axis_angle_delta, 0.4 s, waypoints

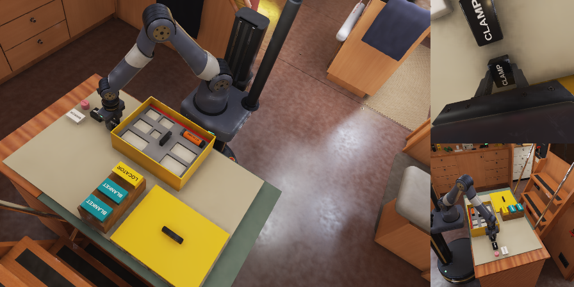R 391 -289 37, 0 0 -100, -100 1 0, 41. Base. Camera 985 354 1191, -56 -16 -81, -52 83 19

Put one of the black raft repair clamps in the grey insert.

position: -1.4 2.1 11.3; gripper: 3.4
base: 0.0 0.0 0.0
